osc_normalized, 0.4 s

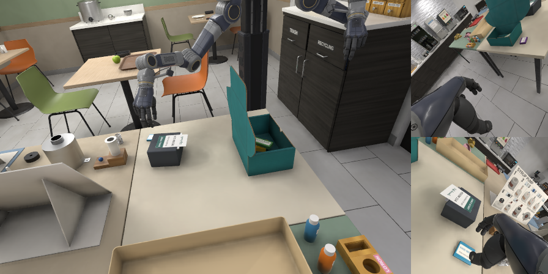R 447 -671 878, 2 0 -100, 93 -36 2, 46, tips 15 16 124, 24 78 126, 6 77 125, -10 40 66, -22 39 60. L 422 219 1000, 0 0 -100, -87 50 0, 70, tips 15 -4 125, 24 -89 126, 6 -89 125, -10 -40 66, -21 -40 59. Base. Camera 1343 -591 1363, -81 12 -57, 22 97 -11

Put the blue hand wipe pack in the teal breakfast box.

[-0.065, -0.051, -0.074, 0.000, 0.000, 0.000, 0.04, 0.000, 0.000, 0.000, 0.000, 0.000, 0.000, 0.000, 0.000, 0.000, 0.000, 0.000, 0.000, 0.000, 0.000, 0.000, 0.000, -0.002, 0.000, 0.000, 0.000, 0.000, -0.46, 0.000, 0.000, 0.000, 0.000, 0.000, 0.000, 0.000, 0.000, 0.000, 0.000, 0.000, 0.000, 0.000, 0.000, 0.000, 0.000, 0.000, 0.000]
